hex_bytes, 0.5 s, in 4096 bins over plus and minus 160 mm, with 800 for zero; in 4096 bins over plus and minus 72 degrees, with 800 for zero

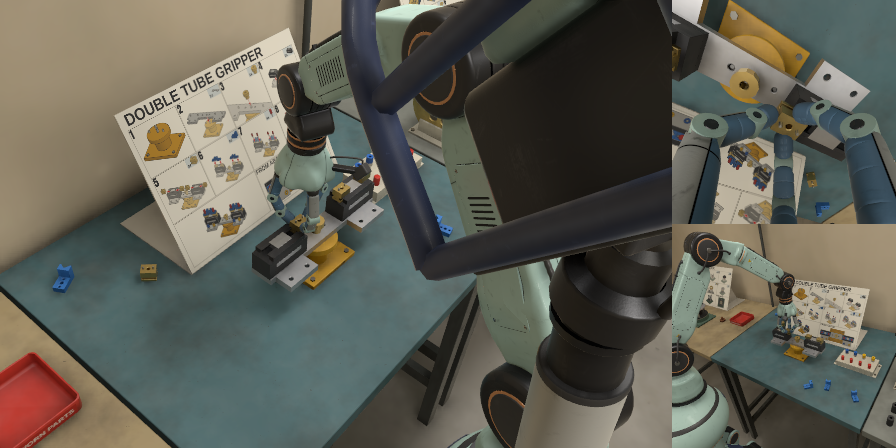R 5 757 808, 0 100 -2, -61 -1 -79, 17, tips 0 -14 146, 15 9 146, -16 9 146. Base. Camera 889, 6 69 72, 100 -8 0

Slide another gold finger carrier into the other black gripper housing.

7FE89C7FE800800800FCA8007FD80F80080080080E8087F5800800800
